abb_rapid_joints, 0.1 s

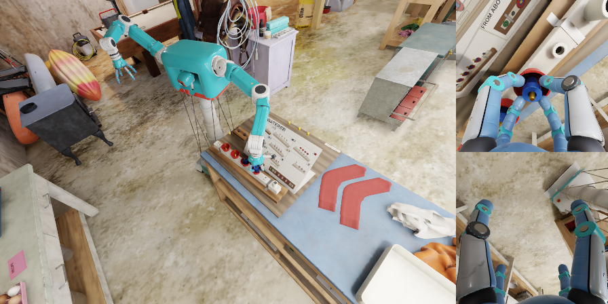R joints -5 127 23 119 131 -84 -54, 310 -374 1236, 1 1 -100, 1 100 1, 126, tips 0 -73 123, 72 0 123, 0 72 123, -72 0 123. L joints 34 78 -39 57 -92 79 54, 409 678 951, 1 -1 -100, 34 94 0, 33, tips 0 23 123, 23 0 123, 0 -23 123, -23 0 123. Torso joints 541. Base. Camera 923 964 1849, -46 -42 -78, -53 83 -14
T_ROB_R: MoveAbsJ [-4.9,127.4,23.4,118.5,130.5,-84.2,-54.2], vmax, fine, tool0;
T_ROB_R: g_MoveTo 126.1;
T_ROB_R: Set_thumb [0.0,-72.6,123.2];
T_ROB_R: Set_index [72.4,0.0,123.3];
T_ROB_R: Set_middle [0.0,72.4,123.3];
T_ROB_R: Set_ring [-72.5,0.0,123.2];
T_ROB_L: MoveAbsJ [33.6,78.1,-39.4,57.2,-91.8,79.4,53.7], vmax, fine, tool0;
T_ROB_L: g_MoveTo 32.8;
T_ROB_L: Set_thumb [0.0,23.1,122.9];
T_ROB_L: Set_index [23.0,0.0,122.7];
T_ROB_L: Set_middle [0.0,-23.2,122.9];
T_ROB_L: Set_ring [-22.9,0.0,123.2];
Set_torso [541.0];
Set_base [0.0,0.0,0.0];

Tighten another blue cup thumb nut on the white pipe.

T_ROB_R: Set_thumb [0.0,-72.5,123.2];
T_ROB_R: Set_index [72.3,0.0,123.3];
T_ROB_R: Set_middle [0.0,72.3,123.3];
T_ROB_R: Set_ring [-72.3,0.0,123.3];
T_ROB_L: MoveAbsJ [33.3,78.3,-39.2,57.4,-91.5,79.0,83.2], vmax, fine, tool0;
T_ROB_L: g_MoveTo 33.1;
T_ROB_L: Set_thumb [0.0,22.8,123.0];
T_ROB_L: Set_index [23.2,0.0,122.7];
T_ROB_L: Set_middle [0.0,-23.5,123.0];
T_ROB_L: Set_ring [-23.2,0.0,123.3];
Set_base [0.2,0.0,0.0];
